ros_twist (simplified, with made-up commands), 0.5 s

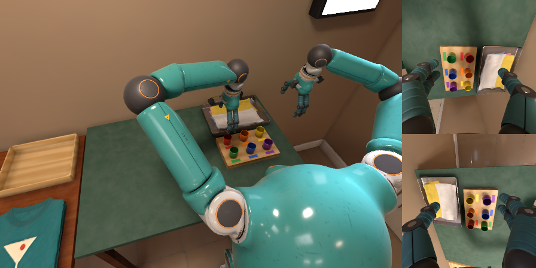R 454 -182 1102, 20 1 -98, -98 -9 -20, 110, tips 0 -64 146, 12 63 147, -12 63 146. L 430 104 1098, 18 1 -98, 98 7 18, 110, tips 0 64 146, 12 -63 147, -12 -63 147. Base. Camera -143 316 1685, 65 -12 -75, -20 -98 -1

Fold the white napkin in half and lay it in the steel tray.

right_twist: {linear: {x: -0.014, y: -0.004, z: 0.005}, angular: {x: 0.01, y: 0.01, z: 0.00}}
right_gripper: {position: 0.110}
right_thumb: {thumb_x: 0.000, thumb_y: 0.000, thumb_z: 0.000}
right_index: {index_x: 0.000, index_y: 0.000, index_z: 0.000}
right_middle: {middle_x: 0.000, middle_y: 0.000, middle_z: 0.000}
left_twist: {linear: {x: -0.016, y: 0.007, z: 0.007}, angular: {x: 0.00, y: 0.00, z: 0.00}}
left_gripper: {position: 0.110}
left_thumb: {thumb_x: 0.000, thumb_y: 0.000, thumb_z: 0.000}
left_index: {index_x: 0.000, index_y: 0.000, index_z: 0.000}
left_middle: {middle_x: 0.000, middle_y: 0.000, middle_z: 0.000}
cmd_vel: {linear: {x: 0.000, y: 0.000}, angular: {z: 0.000}}
